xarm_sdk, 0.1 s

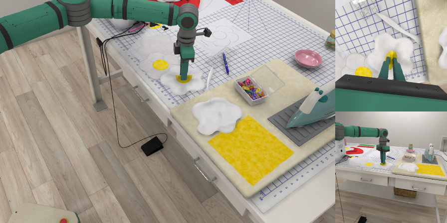R 517 -607 926, 0 0 -100, -95 -32 0, 13. Camera -443 -712 1763, 66 11 -74, 20 -98 2
arm.set_servo_cartesian([516.7, -606.9, 926.2, 180.0, -0.3, -71.1])
arm.set_gripper_position(89)

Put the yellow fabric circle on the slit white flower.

arm.set_servo_cartesian([516.6, -607.0, 927.0, 180.0, -0.3, -71.0])
arm.set_gripper_position(63)
